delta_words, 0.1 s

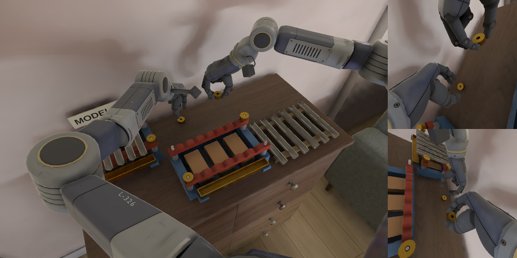R 40 538 571, 0 100 0, -98 0 20, 18, tips 16 29 124, 24 61 125, 6 64 125, -10 40 58, -21 40 52. L -90 587 559, 0 100 0, -22 0 -98, 36, tips 16 -21 124, 24 -72 125, 6 -72 125, -10 -40 66, -22 -39 60. Base. Camera 1588, -5 78 62, 100 7 0

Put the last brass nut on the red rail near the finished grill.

R right 31 up 2 near 39 ccw 7 close 15t501517495i499494498m500490496r500500499l500500500 L left 1 down 11 away 5 ccw 4 open 1t500501500i500500500m500500501r500500500l500500500 B500500500
